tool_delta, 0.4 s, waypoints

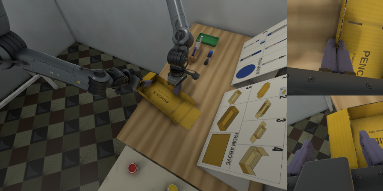R -27 573 478, 52 66 55, 72 0 -69, 90. L 158 617 416, 14 97 -19, -69 -4 -72, 5. Base. Camera 1445, -3 84 54, 100 4 0

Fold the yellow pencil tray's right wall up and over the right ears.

R510477498501501500450 L500501500500500499495 B500500500
